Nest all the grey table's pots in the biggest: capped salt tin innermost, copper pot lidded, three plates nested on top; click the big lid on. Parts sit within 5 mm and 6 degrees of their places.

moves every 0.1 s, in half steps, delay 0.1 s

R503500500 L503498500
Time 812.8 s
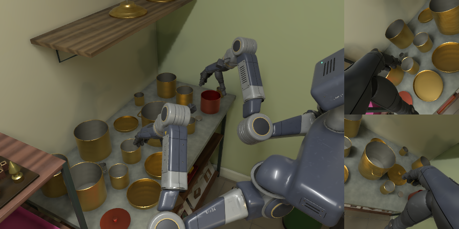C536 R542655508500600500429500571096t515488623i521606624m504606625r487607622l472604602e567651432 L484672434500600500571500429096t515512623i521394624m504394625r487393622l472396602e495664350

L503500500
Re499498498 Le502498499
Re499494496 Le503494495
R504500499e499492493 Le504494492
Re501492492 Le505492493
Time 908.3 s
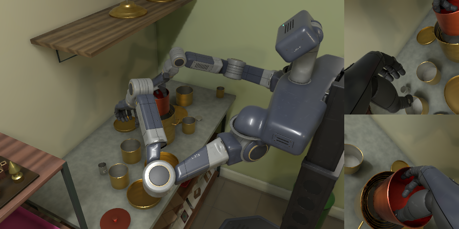C536 R484687533512599498405512528054t510515627i524604623m504564625r487606624l472567609e574658552 L460673475500600500561500420043t515482624i521425625m504424625r488424622l472422610e490658386

R502550503
R501548502
R503540500
R503526500
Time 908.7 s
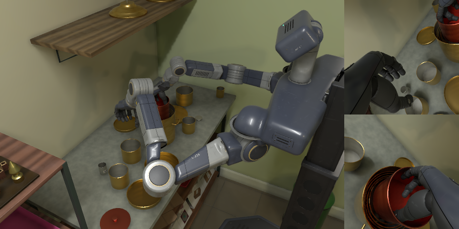C536 R484698534511599497405511528054t510515627i524604623m504564625r487606624l472567609e576664552 L460673475500600500560500420043t515482624i521425625m504424625r488424622l472422610e490658386

hold
hold
hold
hold
R503520500e503506500
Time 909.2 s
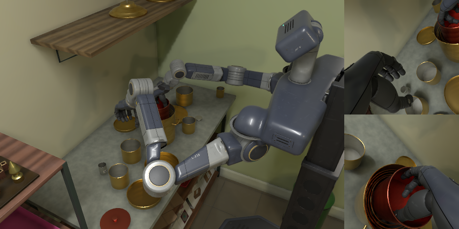C536 R484700534511599498405511528054t510515627i524604623m504564625r487606624l472567609e576665552 L460673475500600500560500420043t515482624i521425625m504424625r488424622l472422610e490658386

R503546500e506516501
R503564500
R503570500
R503570500
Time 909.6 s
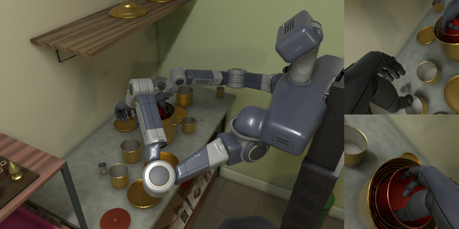C536 R484713534511599497405511528054t510515627i524604623m504564625r487606624l472567609e578671552 L460673475500600500560500420043t515482624i521425625m504424625r488424622l472422610e490658386

R503562500
R504546499
R504528499
R503510500
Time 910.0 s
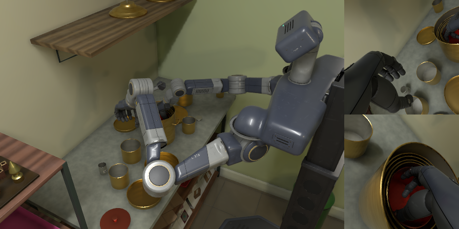C536 R484724534511599497405511528054t510515627i524604624m504564625r487606624l472567609e579677550 L460673475500600500561500420043t515482624i521425625m504424625r488424622l472422610e490658386

hold
hold
hold
Rt505486497i497484502m500495500r500492498l500495500 L503498500
Rt505490497i497481502r500489498
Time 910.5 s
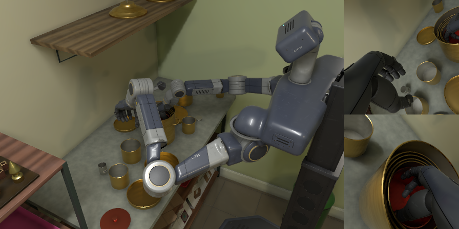C536 R484724534511599497405511528052t510515627i524601624m504563625r487602624l472566609e579677550 L460673475500600500560500420043t515482624i521425625m504424625r488424622l472422610e490658386

Rt505491497i497483501m500495500l500495500
Rt504495499i499487500r500496498
Rt503502500i500488500r500493498
Rt503510500i500488500r499491499
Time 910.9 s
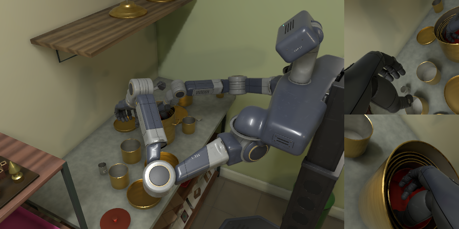C536 R484724534510599498405510528036t513518625i521579625m504559625r488587622l472561609e579677550 L460673475500600500561500420043t515482624i521425625m504424625r488424622l472422610e490658386

Rt502513500i500488500r499489500
R501500502t501513500i500488500r500488500
Rt500505500i500488500r500488500
Rt500505500i500494500r500487500
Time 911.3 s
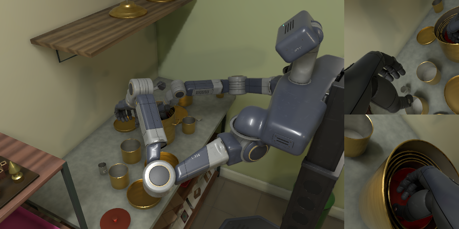C536 R484725534511599498405511528015t515531625i521563626m504558625r487573622l472561609e579677550 L460673475500600500561500420043t515482624i521425625m504424625r488424622l472422610e490658386

Rt500502500i500497500r500487500
Rt501515496i500494498m500497499
Rt500502500i500498500m500501500r500497500
Ri500499500m500501500r500498500
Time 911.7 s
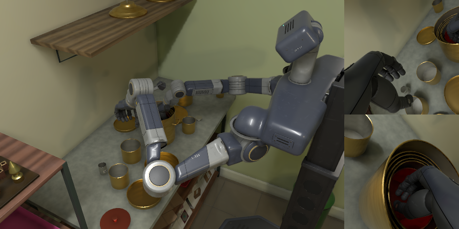C536 R484724534511599498405511528002t516540623i521557625m504557625r487560622l472561609e579677550 L460673475500600500561500420043t515482624i521425625m504424625r488424622l472422610e490658386

R503484500
R504458499e495478507
R504430499t500499500e490462510
R503406500e486452508
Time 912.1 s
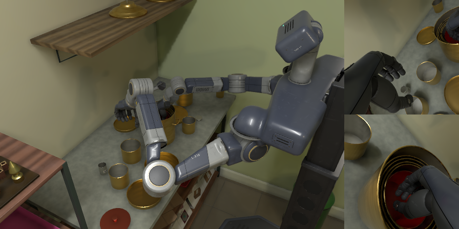C536 R484716534511599498405511528008t515535625i521558625m504559625r487559622l472561609e578673552 L460673475500600500560500420043t515482624i521425625m504424625r488424622l472422610e490658386

R503392500e485446507
R504388502
R516410526499504498500
R530446563500510500500
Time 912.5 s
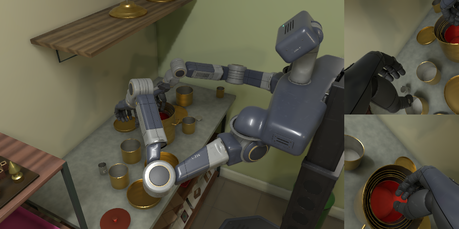C536 R485694536511599497405511529009t515535625i521558625m504559625r487559622l472561609e577662554 L460673475500600500560500420043t515482624i521425625m504424625r488424622l472422610e490658386

R541480593500514500500
R544500603498514501500e547502534
R545508602498514501500e551506531
R545508602500516500500e547504527
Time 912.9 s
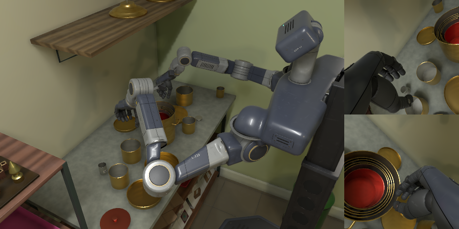C536 R494692557510599496409511539009t515535625i521558625m504559625r487559622l472561609e587662561 L460673476500600500560500420043t515482624i521425625m504424625r488424622l472422610e490658386

R544510600500516500500
R544514600501516502500
R543522599501516502500
R543532596500514500500
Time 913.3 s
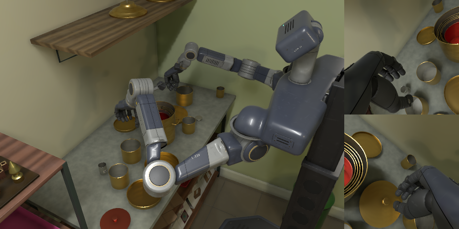C536 R503696580509599495414510550009t515535625i521558625m504559625r487559622l472561609e597665565 L460673475500600500561500420043t515482624i521425625m504424625r488424622l472422610e490658386

R542540594500514500500e529514508
R541544593501514502500e526510507
R539544591501514502500
R539546591500514500500
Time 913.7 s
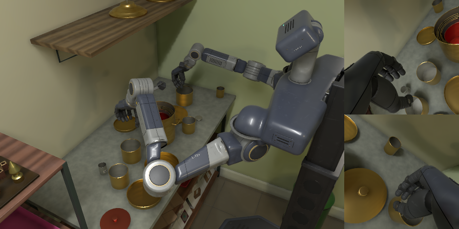C536 R512705600508599493420510559009t515535625i521558625m504559625r487559622l472561609e603668566 L460673475500600500560500420043t515482624i521425625m504424625r488424622l472422610e490658386

R536542581502512499500
R529530562503510500500
R518518539501506502500
hold
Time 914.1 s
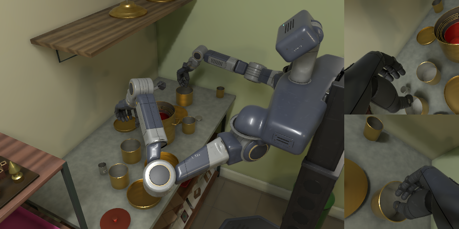C536 R518713615507599493425510565009t515535625i521558625m504559625r487559622l472561609e603669566 L460673476500600500561500420043t515482624i521425625m504424625r488424622l472422610e490658386

R503500500
hold
hold
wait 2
R499498496
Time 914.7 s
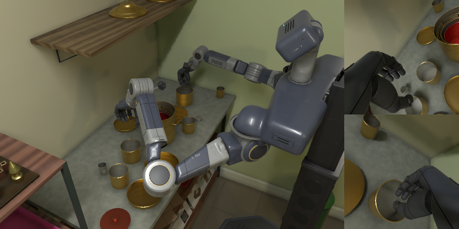C536 R518713615507600493425510565009t515535625i521558625m504559625r487559622l472561609e603669566 L460673475500600500560500420043t515482624i521425625m504424625r488424622l472422610e490658386

hold
hold
hold
R504516499
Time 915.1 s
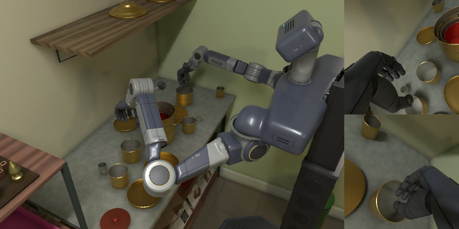C536 R517713615507600493425510565009t515535625i521558625m504559625r487559622l472561609e603669566 L460673475500600500561500420043t515482624i521425625m504424625r488424622l472422610e490658386

R504538499502502499500
R504556499
R502562499e497520492
R502556499
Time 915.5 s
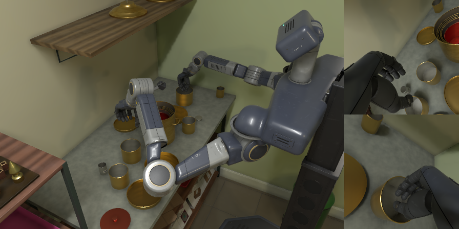C536 R518724615508599494425510566009t515535625i521558625m504559625r487559622l472561609e603674565 L460673475500600500561500420043t515482624i521425625m504424625r488424622l472422610e490658386

R503540500
R503522498
hold
hold
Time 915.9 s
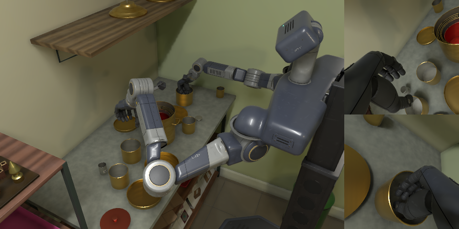C536 R518730615508599494425510566009t515535625i521558625m504559625r487559622l472561609e603676564 L460673475500600500561500420043t515482624i521425625m504424625r488424622l472422610e490658386

hold
Ri500508500r500509500
Ri499508500r501510500
Ri499518503r501517503
Ri499517502r501517502
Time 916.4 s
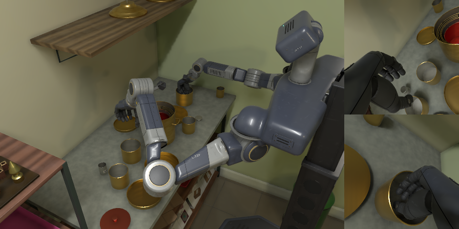C536 R518730615508599494425510566012t515535625i521566625m504559625r488568622l472561609e603676564 L460673475500600500560500420043t515482624i521425625m504424625r488424622l472422610e490658386

Ri500518501r500517501
Ri501518499r500518500
Rr499518499
Ri500510499r499518497
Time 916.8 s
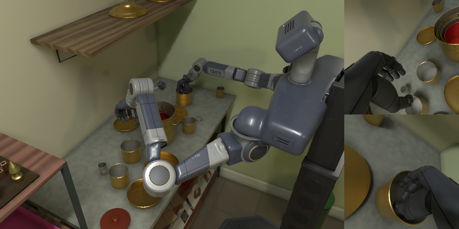C536 R518730615508599494425510566025t515535625i521590627m504559625r488591624l472561609e603676564 L460673475500600500561500420043t515482624i521425625m504424625r488424622l472422610e490658386

Ri500506499r499517496
Ri500505499r499515495
Ri500505499r499513495
Rr498510495
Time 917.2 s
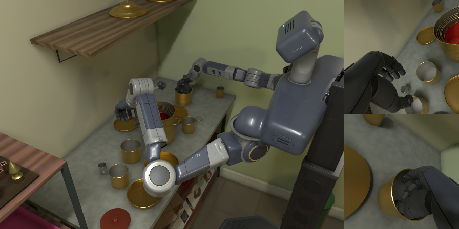C536 R518730615508599493425510566025t514539624i521599626m504559625r488604622l472561609e603676564 L460673475500600500560500420043t515482624i521425625m504424625r488424622l472422610e490658386

Rt500492500i500505499r498514495
Rt499477500i502515494r498517494
Rt496463502i503510496r497517493
Rt496460504i503507497r494517493
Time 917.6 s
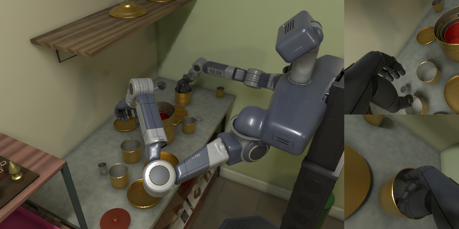C536 R518729615508599494425510566029t511539621i521606624m504559625r491605622l472561609e603676564 L460673475500600500561500420043t515482624i521425625m504424625r488424622l472422610e490658386

Rt498459503i505507497r489517494
Rt501456500i506507497r488516494
Rt503455498i508507497
Rt505454496i509507497r488516494
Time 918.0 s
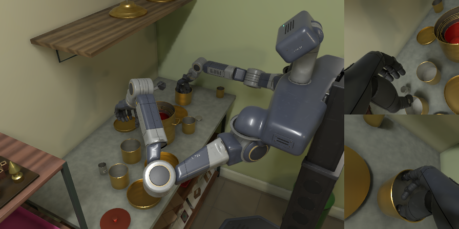C536 R518729615508600494425510566037t506529625i522602625m504559625r488602624l472561609e603676564 L460673475500600500561500420043t515482624i521425625m504424625r488424622l472422610e490658386

Rt508454494i508507497r488516494
Rt511455493i506507498r488516494
R503504498498500501500t510454492i505507497r489517494
hold
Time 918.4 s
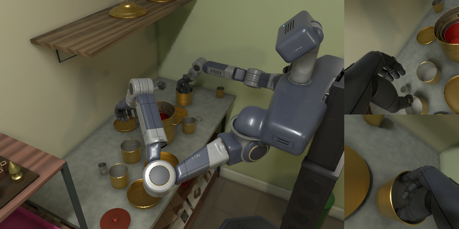C536 R518729615508600495425510565040t506522626i524596627m504559625r486595626l472561609e603676564 L460673475500600500560500420043t515482624i521425625m504424625r488424622l472422610e490658386

hold
Rt503455492i498516496r502518495
Rt502455492i496518495r504518495
Rt502455491i495518494r505518494
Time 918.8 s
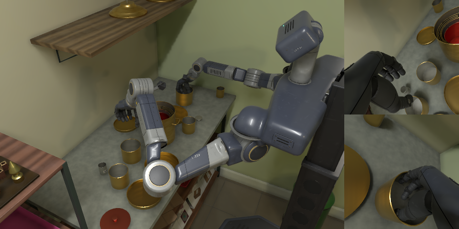C536 R518730615508600495425510565043t506519627i522595627m504559625r488595627l472561609e603676564 L460673475500600500561500420043t515482624i521425625m504424625r488424622l472422610e490658386

R503500498t504456488i498511496r501518495
R503490500t505455488i500508498r496518495
R503482500498500501500t506456487i503508498r491518495
R502476499
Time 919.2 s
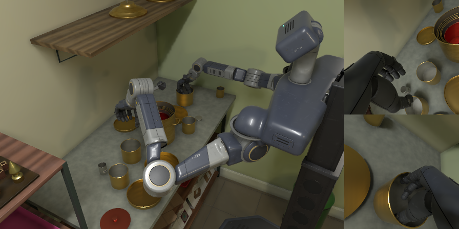C536 R518729615508599494425510565049t505512626i519593628m504559625r491592628l472561609e603676564 L460673476500600500560500420043t515482624i521425625m504424625r488424622l472422610e490658386

R502476499
R502484499
hold
hold
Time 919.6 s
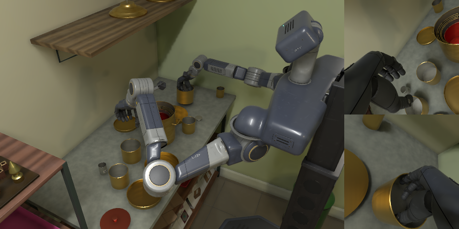C536 R518726615508599493425510565049t507511626i520592628m504559625r488591628l472561609e603675565 L460673475500600500561500420043t515482624i521425625m504424625r488424622l472422610e490658386

R500470497500496500500
R498442491500492500500
R492420473503490500500
R485412453503488500500e500466510
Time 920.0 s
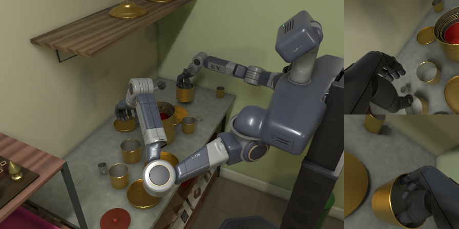C536 R517718614508599494422510562049t506511626i520592628m504559625r488591628l472561609e604671566 L460673476500600500560500420043t515482624i521425625m504424625r488424622l472422610e490658386

R475416433503488500500
R469428422503488500500
R464436416503488500500
R466436415502488499500
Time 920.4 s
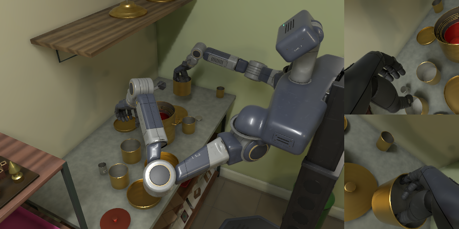C536 R510699597508600498416508554049t506511626i520592628m504559625r488591628l472561609e602666567 L460673475500600500561500420043t515482624i521425625m504424625r488424622l472422610e490658386

R466436415502488499500e471468495
R466438415503488500500e468462495
R466446412503488500500
R464454406502488499500
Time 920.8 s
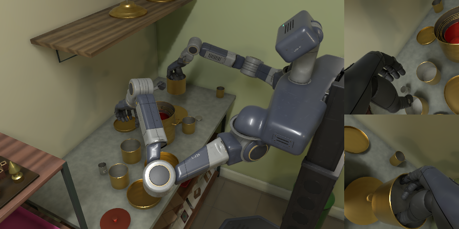C536 R503687581508600500412507547049t506511626i520592628m504559625r488591628l472561609e595659566 L460673475500600500561500420043t515482624i521425625m504424625r488424622l472422610e490658386

R461470403502488499500
R460484402503488500500
R459494400503488500500e452492472
R459498400503488500500e449488469
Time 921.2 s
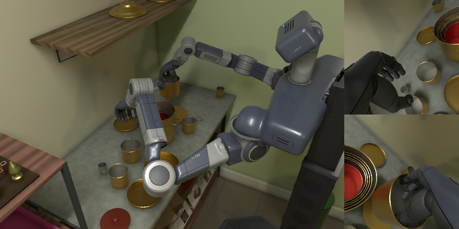C536 R493682559509600503408507539049t506511626i520592628m504559625r488591628l472561609e584656560 L460673475500600500561500420043t515482624i521425625m504424625r488424622l472422610e490658386

R459498400503488500500e447492463
R462498405501488502500e449492461
R473506427501490502500
R484516454501492502500
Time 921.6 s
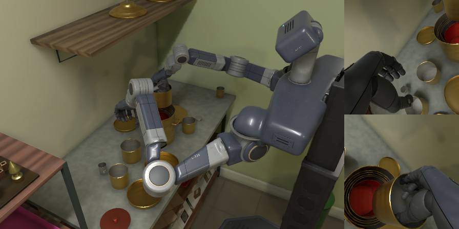C536 R483683537508599506405506530049t507511626i520592628m504559625r488591628l472561609e575655553 L460673475500600500561500420043t515482624i521425625m504424625r488424622l472422610e490658386

R494514479500496500500
R501502494
hold
hold
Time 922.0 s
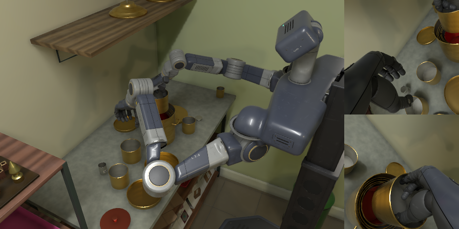C536 R482685534508599506404506529049t507511626i520592628m504559625r488591628l472561609e573656552 L460673475500600500560500420043t515482624i521425625m504424625r488424622l472422610e490658386

hold
hold
R504498502
R505498503
hold
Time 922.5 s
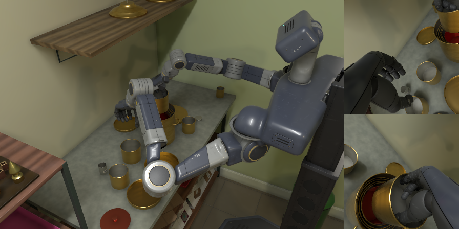C536 R482685534508599506404506529049t507511626i520592628m504559625r488591628l472561609e573656552 L460673475500600500561500420043t515482624i521425625m504424625r488424622l472422610e490658386

hold
hold
R503516500
R503534500
R504550502
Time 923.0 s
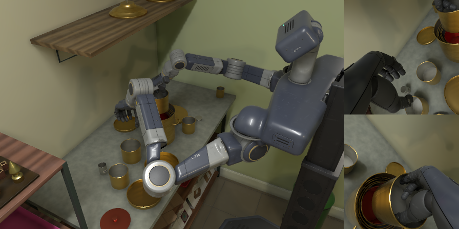C536 R482688534508599506404506529049t507511626i520592628m504559625r488591628l472561609e574658552 L460673475500600500561500420043t515482624i521425625m504424625r488424622l472422610e490658386

R502560503503500500500
R501556502e507526499
R502546499e506516501
R503536500
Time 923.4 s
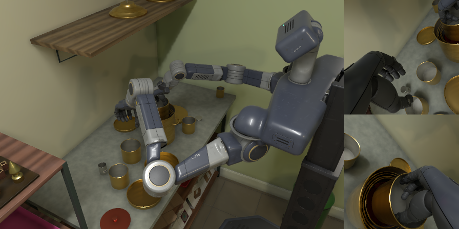C536 R482700535508599507404506529049t507511626i520592628m504559625r488591628l472561609e576664552 L460673475500600500561500420043t515482624i521425625m504424625r488424622l472422610e490658386

R503528500
R503516500
hold
hold
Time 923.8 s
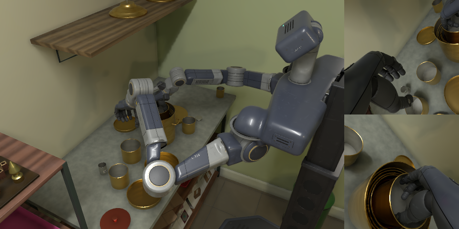C536 R482706535508599507404506529049t507511626i520592628m504559625r488591628l472561609e576666552 L460673475500600500561500420043t515482624i521425625m504424625r488424622l472422610e490658386

hold
R503514500
R503534500
R503552500
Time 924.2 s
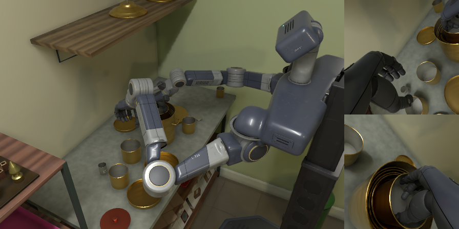C536 R482710535508599507404506529049t507511626i520592628m504559625r488591628l472561609e576668552 L460673475500600500561500420043t515482624i521425625m504424625r488424622l472422610e490658386

R502560499
R502556499
R502546499
R503532498e502510496
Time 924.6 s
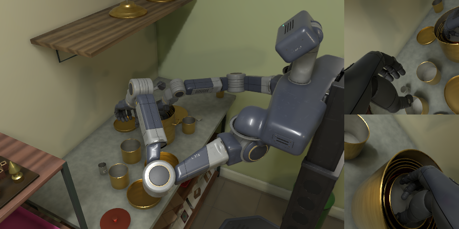C536 R482722535508599507404506529049t507511626i520592628m504559625r488591628l472561609e577675550 L460673475500600500561500420043t515482624i521425625m504424625r488424622l472422610e490658386

R504520499
hold
R503500500
hold
R503500500
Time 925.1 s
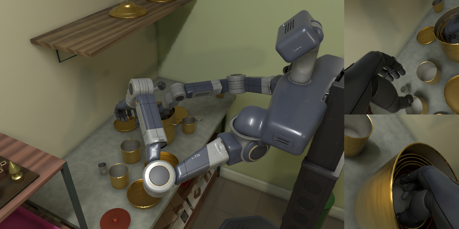C536 R482725534508599507404506529050t506511626i520592628m504559625r488591628l472561609e578675550 L460673475500600500560500420043t515482624i521425625m504424625r488424622l472422610e490658386

hold
Lt500503501i500495501m500498500r500501500
Lt500512502i501487502m501491501r500514494l501505500
Lt500522501i502478501m501480502r501532475l504524491
Lt500524498i502479499m502475500r502533456l507539470
Lt500517497i501486498m502480499r501518459l505531456
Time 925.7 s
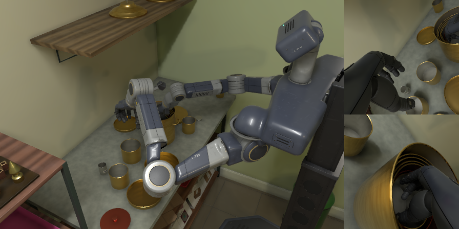C536 R482725534508599507404506529050t506511626i520592628m504559625r488591628l472561609e578675550 L460673475500600500561500420077t515500626i523406627m505409627r490450605l475440605e490658386

Li501491498m501489498r501505473l502513464
Lr501501491l500501480
Lr500500498
Rt502477496i501506497m500497500r499514494l500497500 Lr500500498l500499497
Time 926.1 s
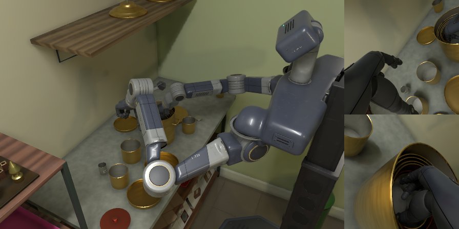C536 R482725534508599507404506529049t506511626i520592628m504559625r488591628l472561609e578675550 L460673475500600500561500420096t515511623i524395625m506394625r490461570l479462562e490658386

Rt509487498i501505497r499511493
R502500503 Lr500500498
Rt509483498i501504498r498514495 Lr500500498
R501494502t506483498i501500499r498509497
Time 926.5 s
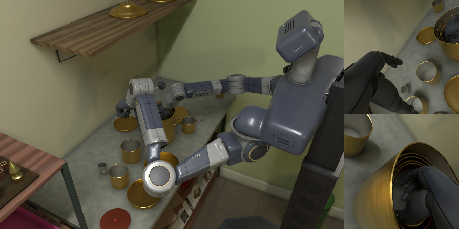C536 R482725535509599507404506529037t510521626i520591626m504556625r490585625l472558609e578675550 L460673475500600500560500420096t515512623i524396625m506394625r490460568l478461560e490658386

R502472499t505490499i501499499r497506497 Lr500499499
R502442499t504498499i501497499r497503497
R502412499t503505500i501496500r497497498
R503394498i500495500r498495499e489450509
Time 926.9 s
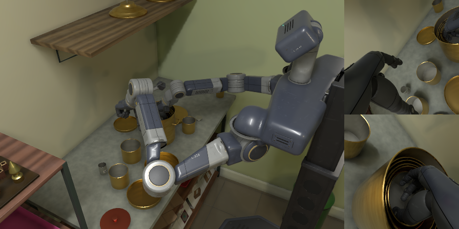C536 R482717535508599507404506529032t513524624i521586625m504556625r489582622l472558609e577671551 L460673475500600500560500420096t515512623i524396625m506394625r490460567l478461560e490658386

R504388499i500494500r499495500e485440507
R509392505t500505500i500495500r500495500e491442507 L502502503
R536414523498502501500t500505500i500495500r500495500 L497520512
R565438546497504502500i500495500r500495500 L492544525
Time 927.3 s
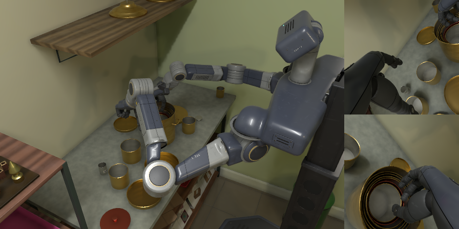C536 R483693535508599507404505529023t515529624i521579625m504556625r487576621l472558609e577660554 L460674476500600500561500420096t515512623i524396625m506394625r490460567l478461560e490659387

R583458562497506502500t500504500i500495500r500495500 L488566540
R588470566497506502500t500504500i500495500r500495500e579506547 L483580549e495536532
R589476564497506502500t500504500i500495500r500495500e583506544 L480588552e496536534
R591476563497506502500t500504500i500495500r500495500e585510537 L477590549e499540537
